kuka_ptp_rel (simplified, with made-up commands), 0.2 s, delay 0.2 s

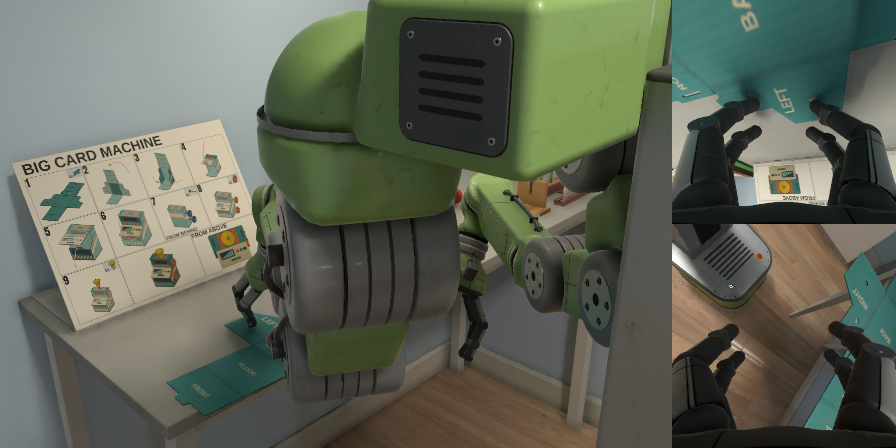R joints 37 -30 91 35 92 -152 -9, 388 -291 815, -1 55 -83, 72 59 37, 100, tips 18 -58 146, 18 58 147, -18 58 147, -18 -58 147. L joints -33 36 40 14 17 -78 -56, 660 -157 824, 39 -15 -91, 37 93 0, 55, tips 19 36 147, 18 -35 146, -18 -35 147, -18 36 147. Torso joints 644. Base. Camera -232 519 1426, 67 -64 -37, -70 -72 -3

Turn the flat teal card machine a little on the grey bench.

R: PTP_REL {A1 1.40, A2 0.45, A3 -0.49, A4 -2.67, A5 1.70, A6 0.90, A7 1.20}
R: GRIP(100.5)
L: PTP_REL {A1 0.01, A2 -0.44, A3 1.70, A4 -0.11, A5 0.47, A6 -1.72, A7 0.69}
L: GRIP(71.3)
L: SET_thumb({thumb_x -0.2, thumb_y 10.2, thumb_z -0.1})
L: SET_index({index_x 0.0, index_y -11.3, index_z 0.1})
L: SET_middle({middle_x 0.0, middle_y -8.6, middle_z -0.1})
L: SET_ring({ring_x 0.0, ring_y 8.9, ring_z -0.1})
